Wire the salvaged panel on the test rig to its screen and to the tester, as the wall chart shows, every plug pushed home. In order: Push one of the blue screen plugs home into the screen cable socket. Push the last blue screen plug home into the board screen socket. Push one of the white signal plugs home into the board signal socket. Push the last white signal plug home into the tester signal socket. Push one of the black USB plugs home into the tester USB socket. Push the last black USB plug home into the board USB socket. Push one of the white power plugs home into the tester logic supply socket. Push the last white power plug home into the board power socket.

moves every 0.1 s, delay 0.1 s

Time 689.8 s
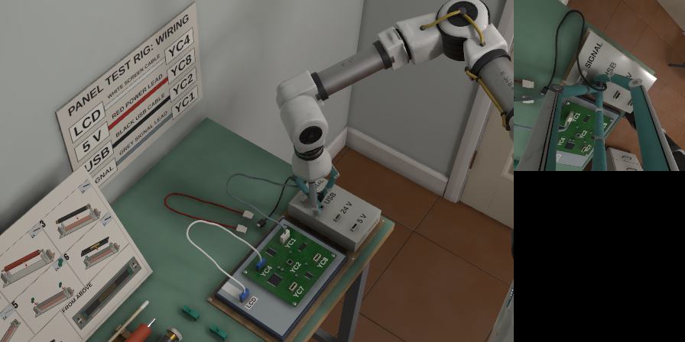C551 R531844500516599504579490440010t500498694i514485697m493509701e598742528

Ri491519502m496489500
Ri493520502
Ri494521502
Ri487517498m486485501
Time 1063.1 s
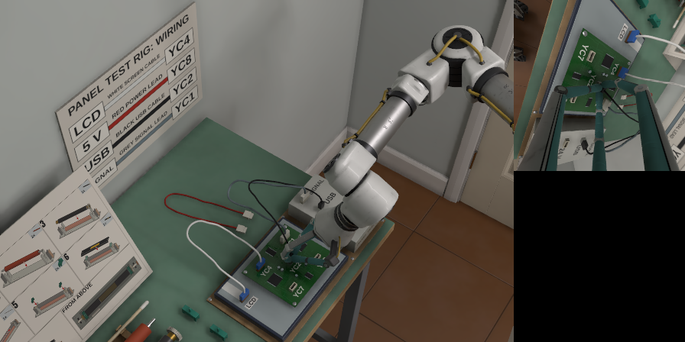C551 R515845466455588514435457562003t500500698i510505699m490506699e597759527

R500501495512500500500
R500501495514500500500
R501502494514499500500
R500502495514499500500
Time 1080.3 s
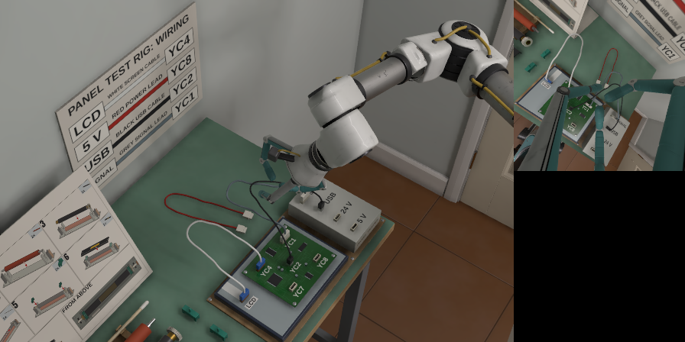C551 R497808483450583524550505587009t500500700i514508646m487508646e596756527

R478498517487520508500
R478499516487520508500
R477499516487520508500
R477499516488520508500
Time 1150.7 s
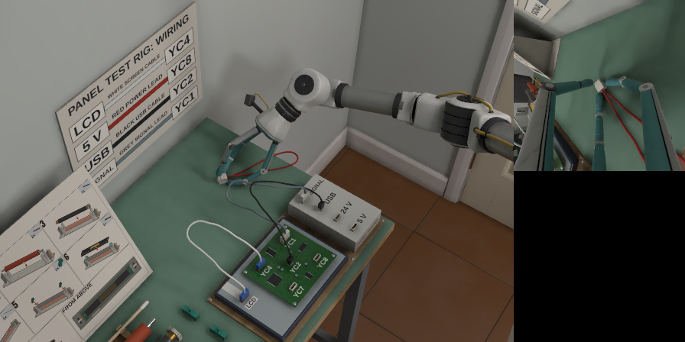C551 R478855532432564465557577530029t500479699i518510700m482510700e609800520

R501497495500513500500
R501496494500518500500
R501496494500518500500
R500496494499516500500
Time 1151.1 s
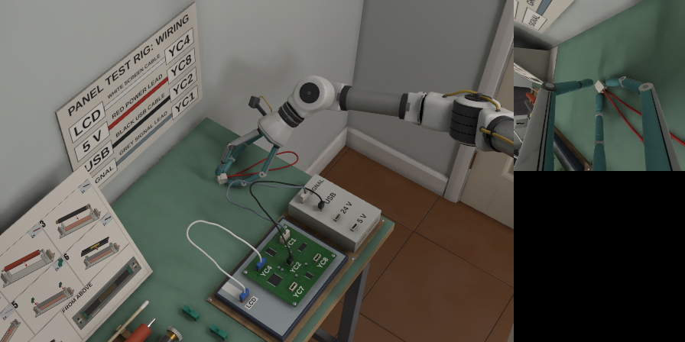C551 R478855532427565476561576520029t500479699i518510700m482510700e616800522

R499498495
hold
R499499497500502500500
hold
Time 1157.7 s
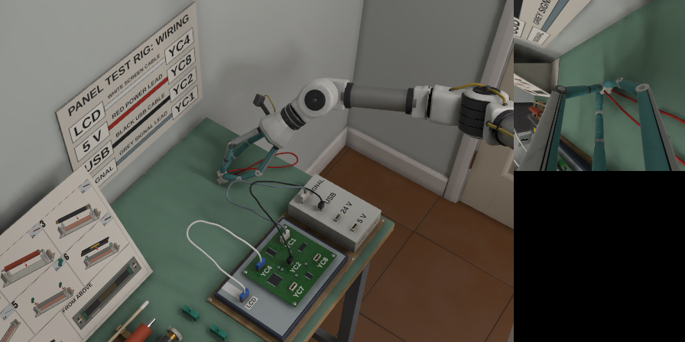C551 R477850531426565482563576515007t500501697i513507699m487507699e618797524

R512475500511488498500
R515470500514485497500
R518469500516483497500
R521471499517482496500
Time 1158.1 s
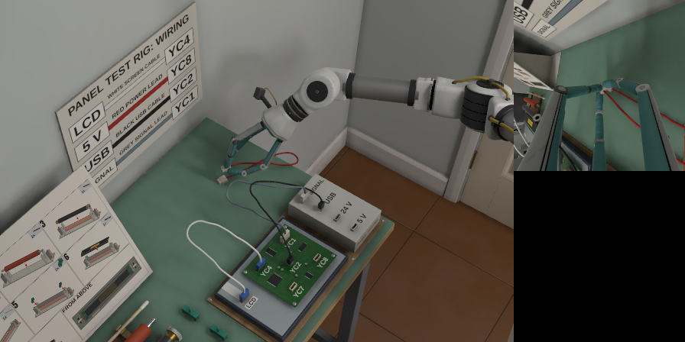C551 R481843532429568481562573531007t500501697i513507699m487507699e620791527

R523475497517482496500t500505498
R525478496517482496500
R526481495517482496500
R527482495517482496500i476493491
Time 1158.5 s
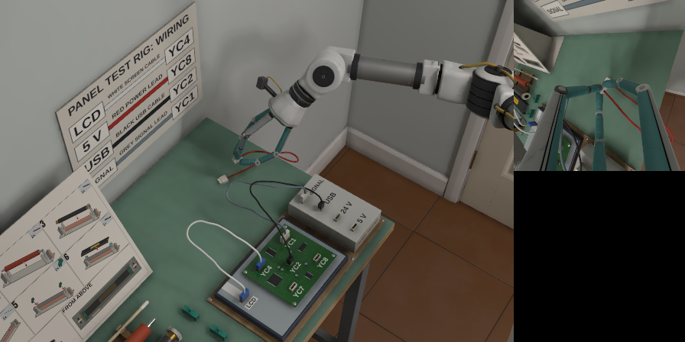C551 R488837531436574481556562555007t500500697i513507699m487507699e624785530

R527482495517482496500
R528482494516482496500
R527482494516482496500t500505498
R528482494516481496500
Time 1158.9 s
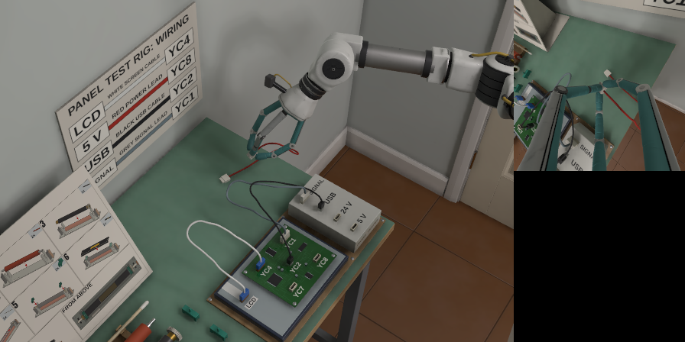C551 R497832530443580484546548575007t500500697i513507699m487507699e628779532

R527482494517481496500i475494490
R527482494517481496500t500504498
R527483494517482496500m524493490
R525484494516483497500
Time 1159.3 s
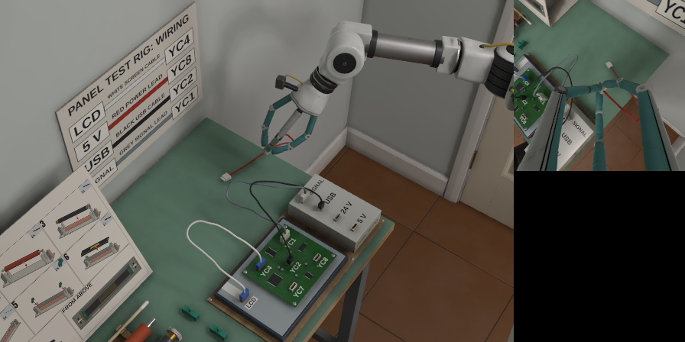C551 R506827529449585488531531590007t500500697i512508699m487507699e632775534

R522487495513486497500
R516490496510490498500t500504499m525494490
R510493497
R505496498502497499500
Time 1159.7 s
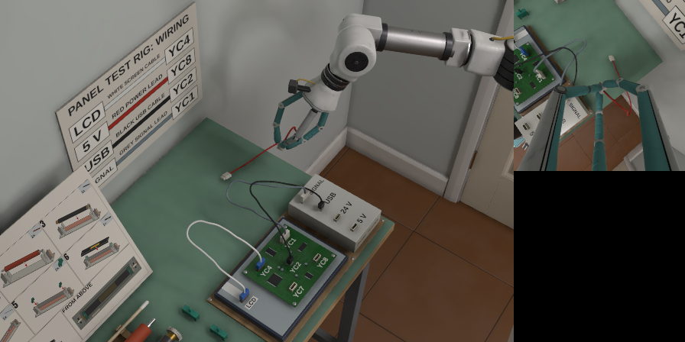C551 R513824528453588493518517597007t500500697i513508699m487507699e635772534

hold
hold
hold
Rt500503499
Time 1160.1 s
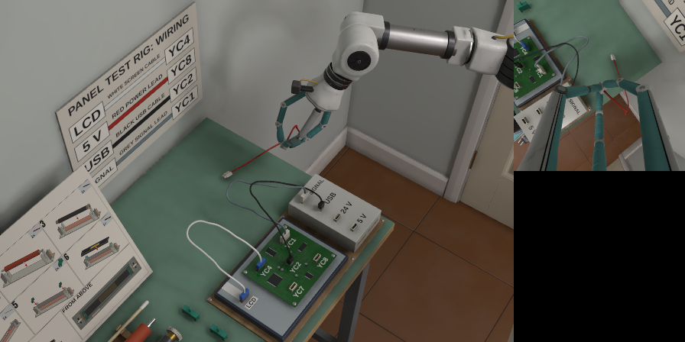C551 R514823528453588493516516597007t500500697i513508699m487507699e635771534

hold
hold
hold
hold
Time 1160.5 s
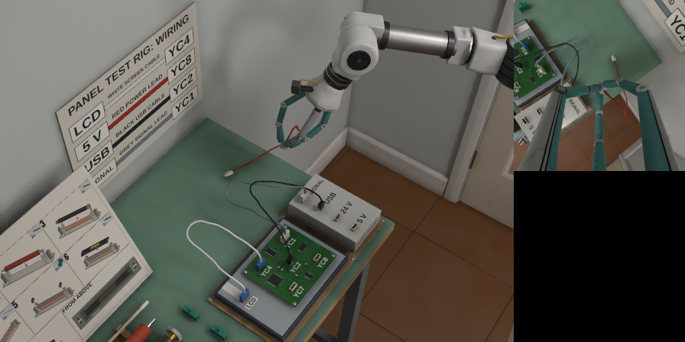C551 R514823528453588493516517597007t500500697i513508699m487507699e635771534

hold
hold
Rm525495490
hold
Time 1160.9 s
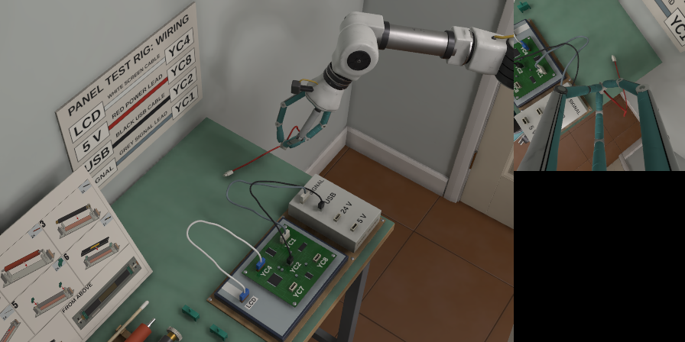C551 R513823528453588493516517597007t500500697i513508699m487507699e635771534

hold
hold
R500499498t500502499m525494490
Re502496499
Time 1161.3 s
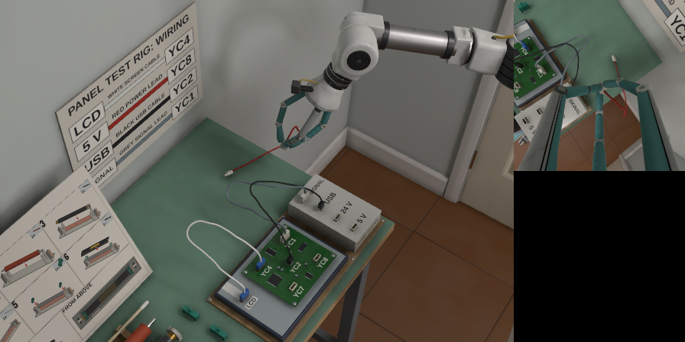C551 R513823528453588493516517597007t500500697i513508699m487507699e635771534

hold
R501499498e503489498
R501500498e503487498
Re503483498
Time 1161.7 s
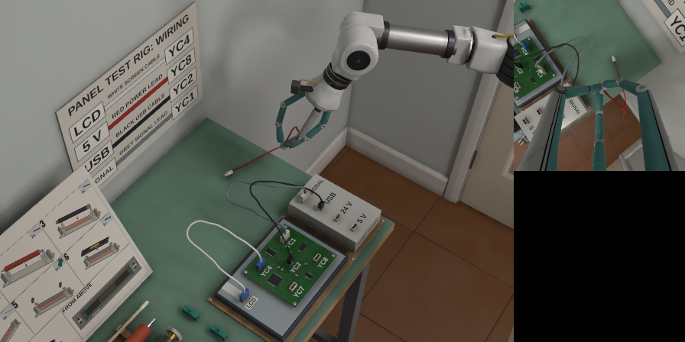C551 R513823528454588493516517597007t500500697i513507699m487507699e636769534

Re503483498
Re503484497
Re503483497
Re502482497
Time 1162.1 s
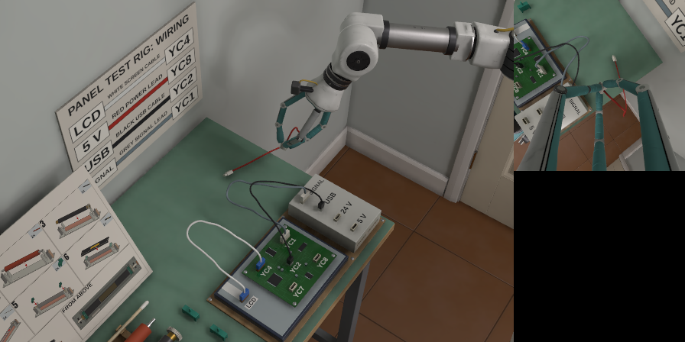C551 R513823528454588493516517597007t500500697i513507699m487507699e636763533

R501499498501500500500e502482497
Re502483497
R501498498t500502500e501486498
Re501489498
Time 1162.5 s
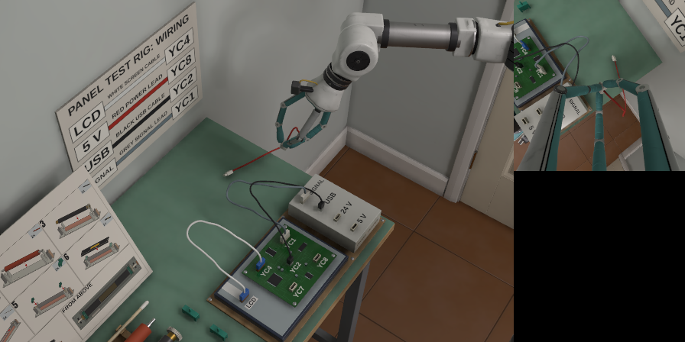C551 R513823528454588493516516597007t500500697i513507699m487507699e636758532

hold
R500498499
hold
hold
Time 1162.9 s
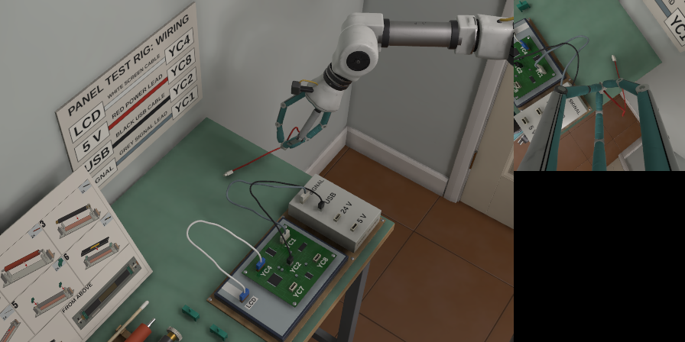C551 R514823528454588493516516597007t500499698i513507699m487507699e636756532

hold
R504498495503497500500
R508498492506494499500
R515498488511490499500
R520498484514487498500
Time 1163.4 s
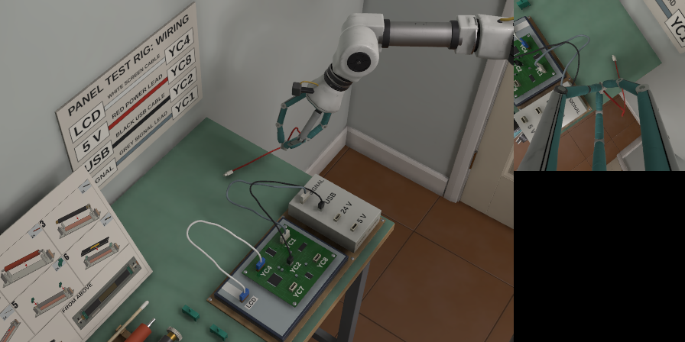C551 R515823527454589495513513598007t500499698i513507699m487507699e637755532

R524498482517484498500
R525498480518483497500
R525499480518483497500
R525499480518483497500
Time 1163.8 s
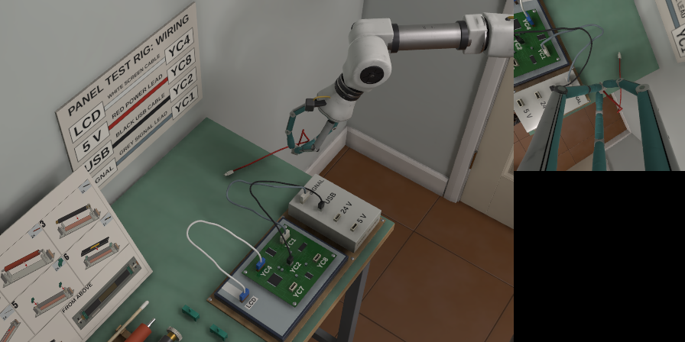C551 R522823522457590503496495600007t500499698i513507699m487507699e642753533

R525499480518483497500
R526499480518482497500
R526499480518482497500
R526499480518482496500
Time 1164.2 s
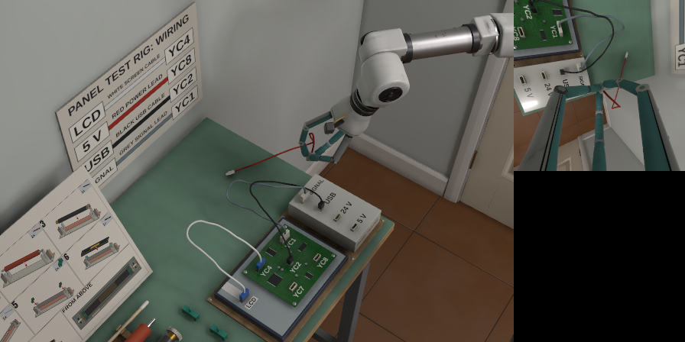C551 R530824517458590513477476594007t500499698i513507699m487507699e645751533

R526499480519483497500
R526499480519483497500
R525500479519483497500
R525501477518483497500
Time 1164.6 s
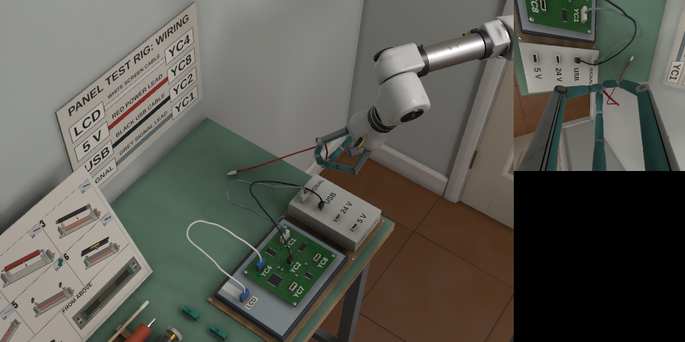C551 R537824512458588523459459582007t500499698i513507699m487507699e648750533

R523504472516485497500
R522507466514487497500
R520509461512488498500
R519511458512489498500
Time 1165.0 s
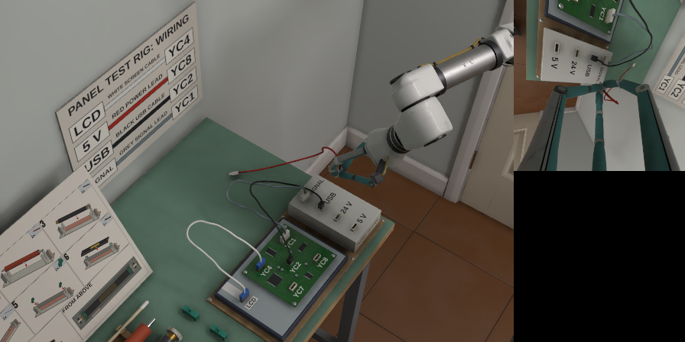C551 R544825504456585530446448566007t500499698i513507699m487507699e647752533

R518512458511490499500
R517513459510491499500e481518496
R513515464508493499500
R510517470
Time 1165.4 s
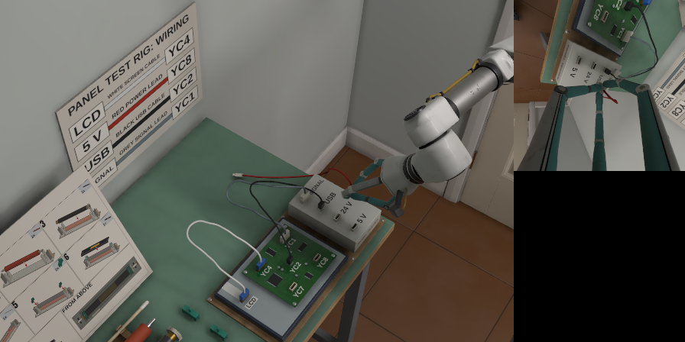C551 R550829492454581535438442553007t500499698i513507699m487507699e640758531

R506516477
R505513483
R503508489
hold
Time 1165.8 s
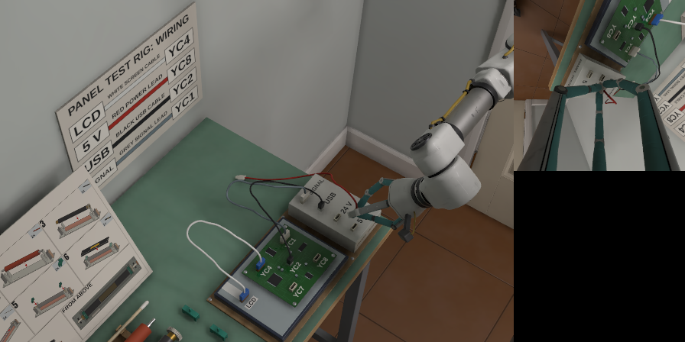C551 R551834485453581536437441550007t500499698i513507699m487507699e636763530

hold
hold
R500499498
hold
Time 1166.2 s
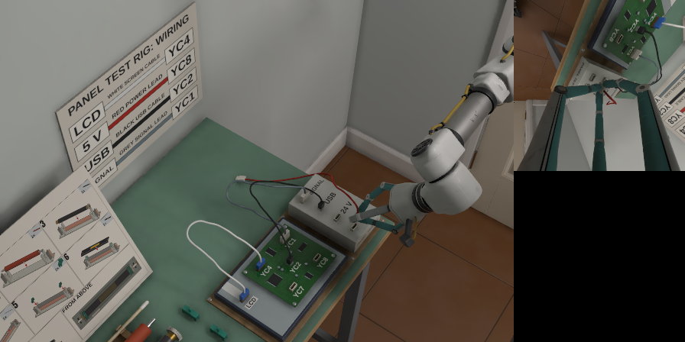C551 R552835484453581536437441550007t500499698i513507699m487507699e636763530

hold
hold
hold
hold
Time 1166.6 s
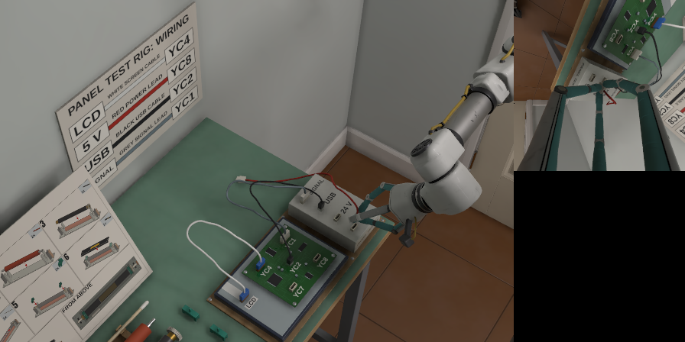C551 R552835484453581536436441550007t500499698i513507699m487507699e636763530

hold
hold
hold
R500501500496500499500
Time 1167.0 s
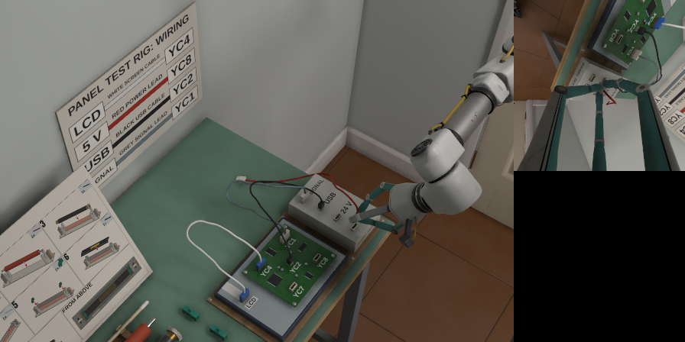C551 R551835484453581536436441550007t500499698i513507699m487507699e636763530

R499503501492500497500t500508497i466489484m534490485
R498507503487501494500t500509496i464488483m535489484
R498509504483501492500m536489483
R497509504482501492500i467490485m534490485
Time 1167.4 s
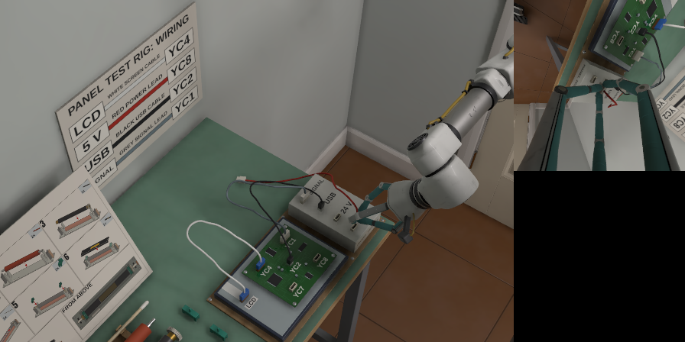C551 R551837484457585529435448555007t500501697i512507699m487507699e639760531

R498507503484501494500m534491485
R498504501
R499501500495500498500
Rt500507498
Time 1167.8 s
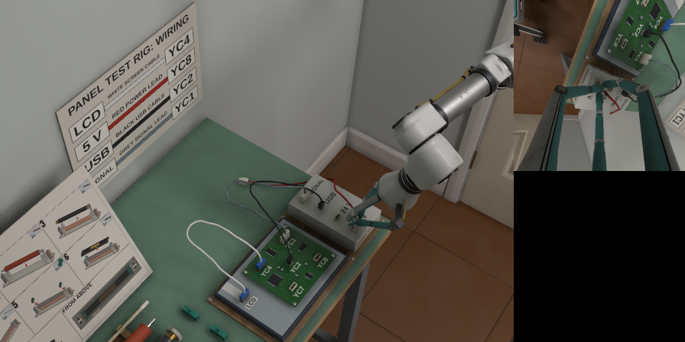C551 R551840485462591516432461563007t500501697i512507699m488507699e643757532

Rt500506498i466490485
hold
hold
hold
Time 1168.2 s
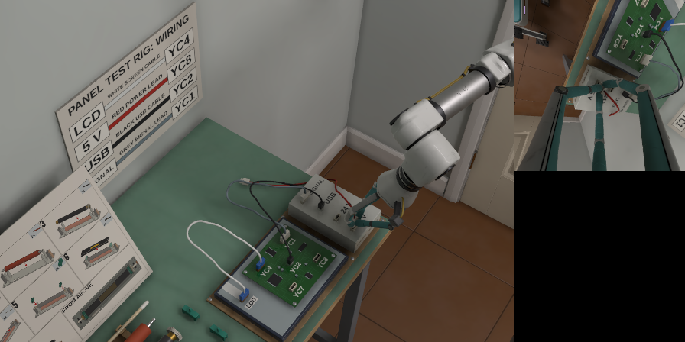C551 R551840485463592515432462563007t500501697i512507699m488507699e643757532

hold
hold
hold
hold
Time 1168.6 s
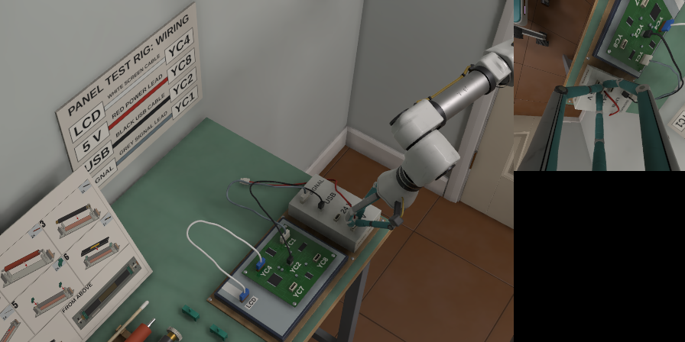C551 R551840485463592515432462563007t500501697i512507699m488507699e643757532

R500500498
R500501499t500506498
hold
hold
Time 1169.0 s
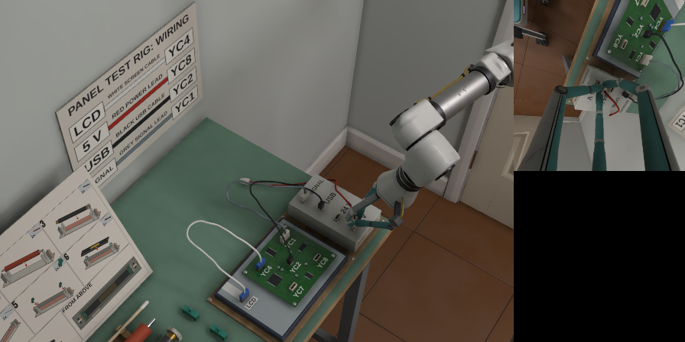C551 R551840485463592515432462563007t500501697i512507699m488507699e643757532

Ri466490484m535492484
hold
Rt500505498
hold
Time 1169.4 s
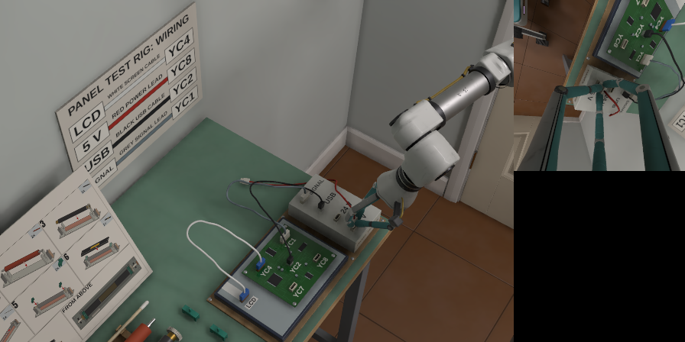C551 R551840485463592515432462563007t500501697i512507699m488508699e643757532

hold
Ri466491484
R500500498
hold
hold
hold
Ri465491484
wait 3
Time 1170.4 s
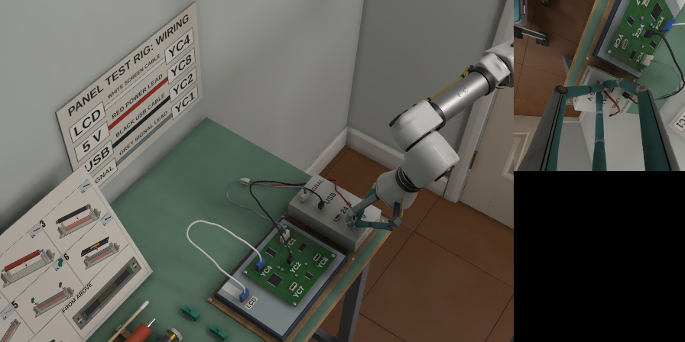C551 R551841485463592515432462563007t500501697i512507699m488508699e643757531

hold
Rt500504498
hold
hold
R501499499m535491484
R501500499
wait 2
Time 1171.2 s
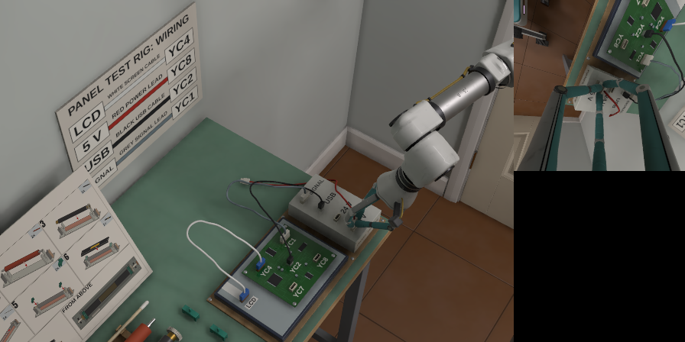C551 R551841485463592515432462563007t500500697i512507699m488507699e643757531

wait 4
R500500498
hold
hold
hold
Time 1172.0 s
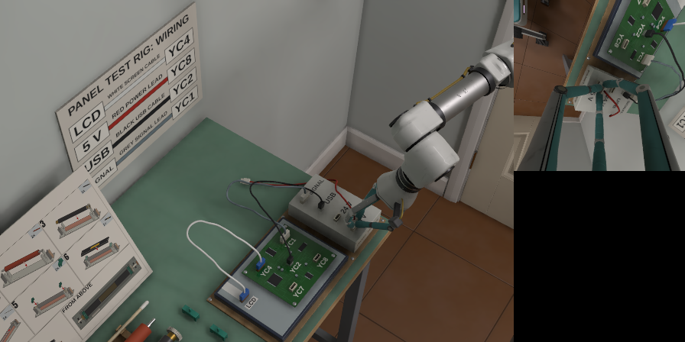C551 R551841485463592515432462563007t500500697i512507699m488507699e643758531

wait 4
R501500498
hold
hold
hold
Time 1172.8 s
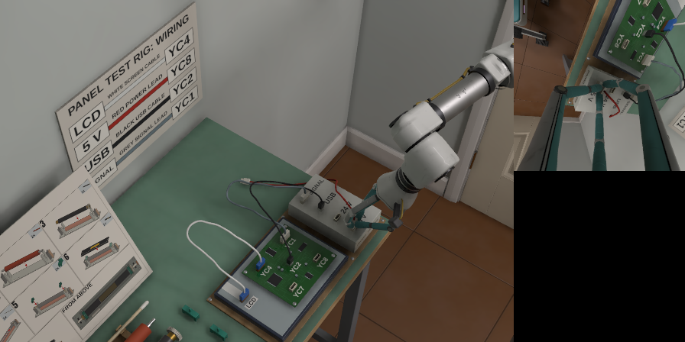C551 R551841485463592515432462563007t500500697i512507699m488507699e643758531

hold
R501500499
hold
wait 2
R500501498
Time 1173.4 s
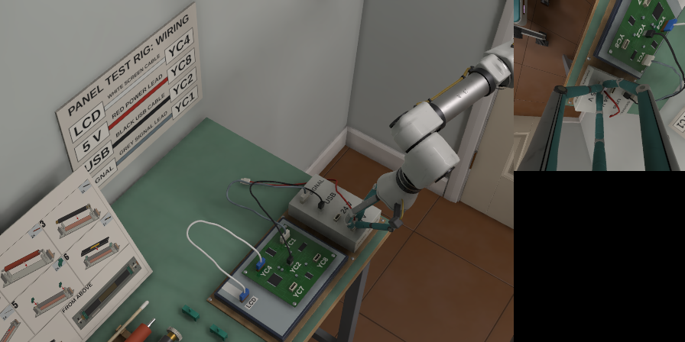C551 R551841485463592515432462563007t500500697i512507699m488507699e643758531

hold
hold
Rt500504499
hold
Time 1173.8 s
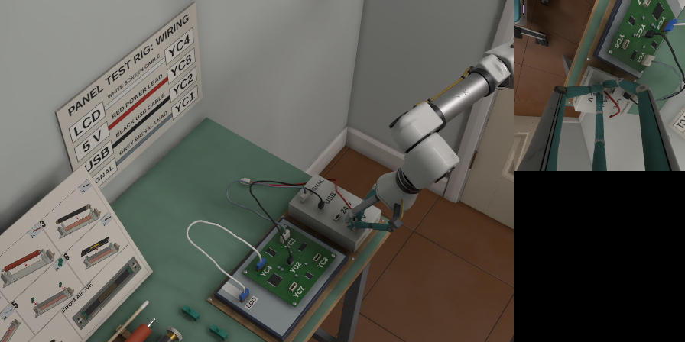C551 R551842485463592515432462563007t500501697i512507699m488508699e643758531

R501500499
hold
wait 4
R500500500
hold
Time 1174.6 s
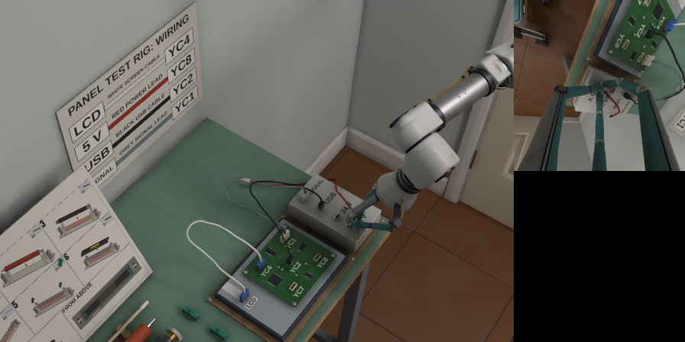C551 R551842485463592515432462563007t500501697i512507699m488508699e643758531

hold
hold
hold
R501499500
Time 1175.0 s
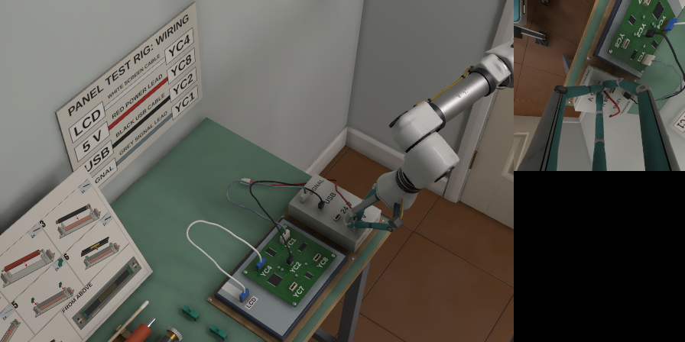C551 R551842485463592515432462563007t500500697i512507699m488507699e643758531

hold
hold
hold
R500500499
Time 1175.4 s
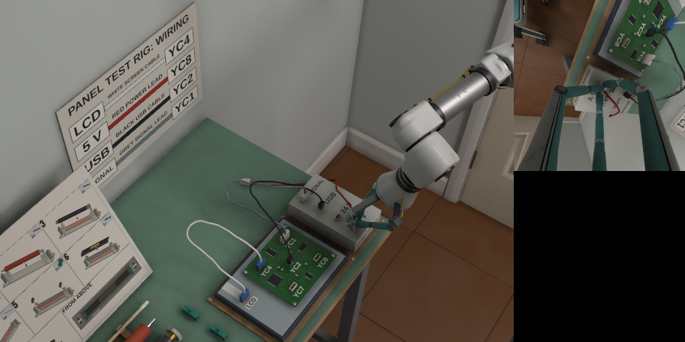C551 R551842485463592515432462563007t500500697i512507699m488507699e644757531

R500500500
hold
hold
hold
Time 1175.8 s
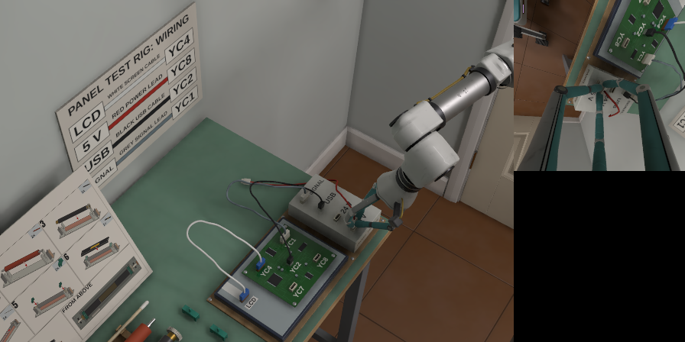C551 R551842485463592515432462563007t500500697i512507699m488507699e644757531

hold
R500500500
hold
hold
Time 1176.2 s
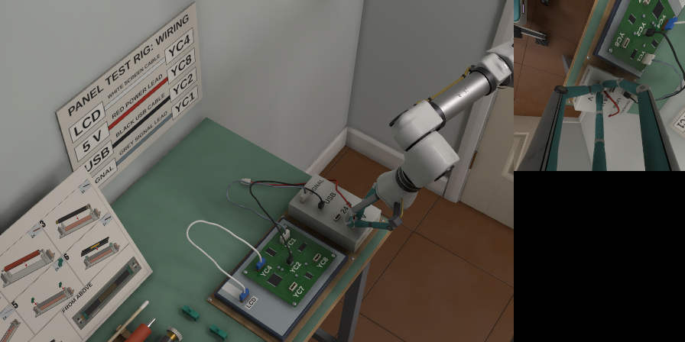C551 R551842485463592515432462563007t500500697i512508699m488507699e644757531

hold
R500500500
hold
hold
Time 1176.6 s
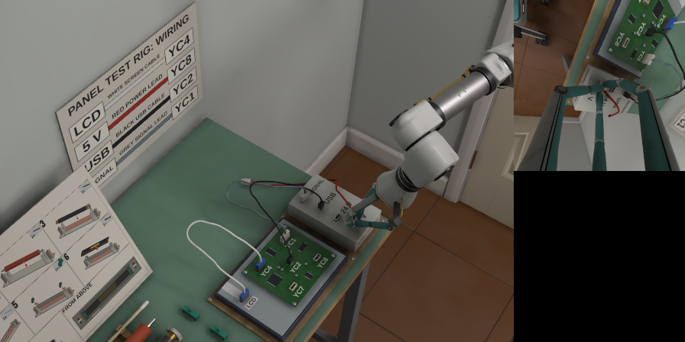C551 R551842486463592515432462563007t500500697i512508699m488507699e644757531

R501500501
hold
hold
hold
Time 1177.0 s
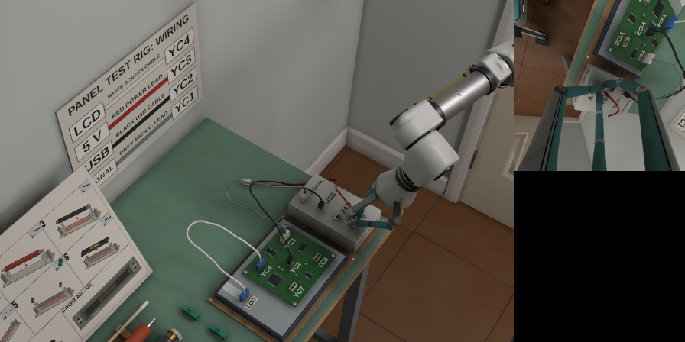C551 R551842486463592515432462563007t500500697i512508699m488507699e644757532

R500500500
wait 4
R501501498504500502500
R502501496509500504500
R502502494513500505500
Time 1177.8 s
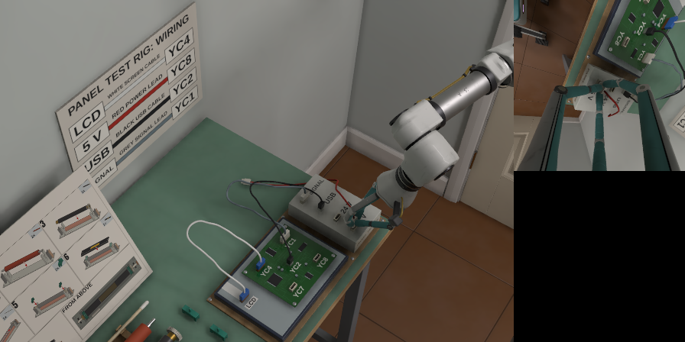C551 R551842486462591516432461562007t500500697i512508699m488507699e644758531

R502502494514500506500i465491484
hold
R501501497506500503500
hold
